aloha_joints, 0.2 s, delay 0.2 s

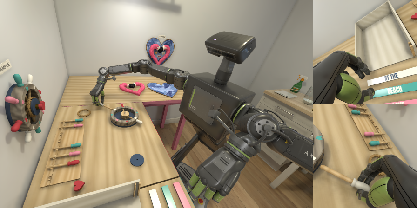R joints 77 80 -92 60 133 -64 -60, 437 -553 40, -10 16 -98, 87 49 -1, 13, tips 15 32 124, 24 59 125, 6 61 125, -10 43 56, -22 42 51. L joints 110 71 -86 132 78 -85 62, 404 247 232, 0 0 -100, -100 0 0, 28, tips 15 -25 124, 23 -69 125, 6 -68 125, -10 -40 66, -21 -39 60. Torso joints 376. Base. Camera 670 312 609, -56 -65 -52, -81 57 15
[1.919, 1.230, -1.499, 2.308, 1.355, -1.481, 1.085, 0.29, 0.015, -0.025, 0.124, 0.023, -0.069, 0.125, 0.006, -0.068, 0.125, -0.010, -0.040, 0.066, -0.021, -0.039, 0.060, 1.349, 1.399, -1.601, 1.050, 2.324, -1.112, -1.041, 0.14, 0.015, 0.032, 0.124, 0.024, 0.059, 0.125, 0.006, 0.061, 0.125, -0.010, 0.043, 0.056, -0.022, 0.042, 0.051, 0.376, 0.000, 0.000, 0.000]

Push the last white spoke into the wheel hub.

[1.919, 1.231, -1.499, 2.308, 1.355, -1.481, 1.085, 0.30, 0.015, -0.026, 0.124, 0.024, -0.069, 0.125, 0.006, -0.068, 0.125, -0.010, -0.040, 0.066, -0.021, -0.039, 0.060, 1.326, 1.468, -1.604, 1.221, 2.298, -1.024, -0.975, 0.00, 0.017, 0.048, 0.119, 0.022, 0.049, 0.122, 0.005, 0.055, 0.122, -0.010, 0.043, 0.055, -0.021, 0.041, 0.051, 0.376, 0.000, 0.000, 0.000]
